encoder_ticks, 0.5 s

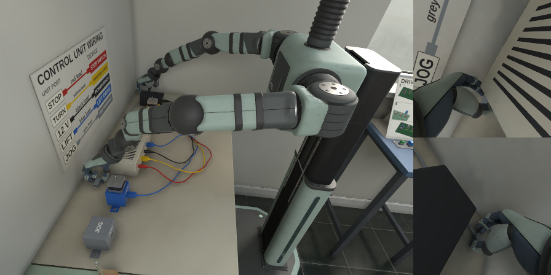R joints 84 27 12 34 3 -10 -29, 655 -477 13, 0 -20 -98, 99 -14 3, 24, tips 12 21 104, 20 58 105, 5 58 105, -8 34 56. L joints 86 10 51 57 36 21 -42, 658 146 13, 5 19 -98, -100 4 -5, 24, tips 12 -21 104, 20 -58 105, 5 -58 105, -8 -34 56. Torso joints 777. Base. Camera 341 686 660, -3 -79 -61, -99 -5 11
3002,2360,2182,2440,2079,1933,1720,24,12,21,104,20,58,105,5,58,105,-8,34,56,3023,2159,2631,2691,2458,2282,1566,24,12,-21,104,20,-58,105,5,-58,105,-8,-34,56,777,0,0,2048

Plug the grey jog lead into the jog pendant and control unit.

2999,2358,2182,2439,2080,1932,1720,14,12,26,104,20,53,105,5,50,105,-8,34,55,3022,2158,2630,2692,2459,2283,1566,15,13,-25,104,20,-52,105,5,-52,105,-8,-34,56,777,0,0,2048
